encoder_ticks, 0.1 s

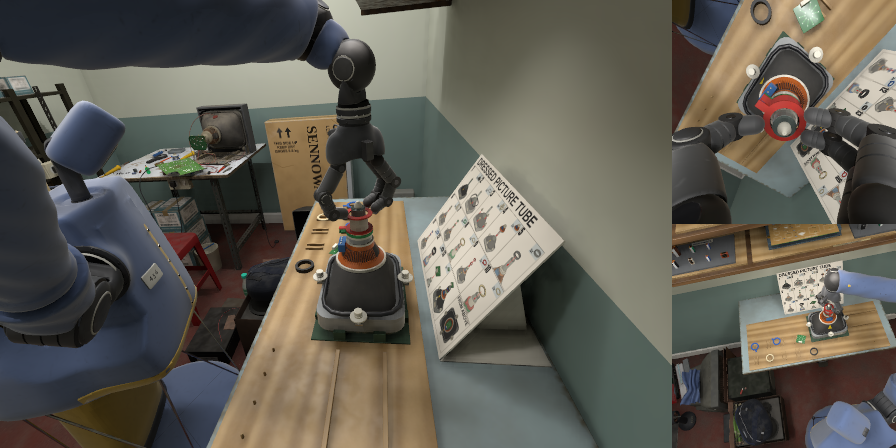R joints 156 30 -133 102 -79 52 129, 667 -235 237, -1 2 -100, 96 29 0, 44, tips 0 -35 159, 15 32 160, -15 32 160. Torso joints 329. Base. Camera 546 -787 522, 12 87 -48, 98 -18 -8
3822,2392,539,3213,1154,2643,3520,44,0,-35,159,15,32,160,-15,32,160,329,0,0,2048

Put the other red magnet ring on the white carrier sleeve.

3815,2401,543,3221,1160,2636,3530,30,0,-29,157,15,28,159,-15,27,158,329,0,0,2048
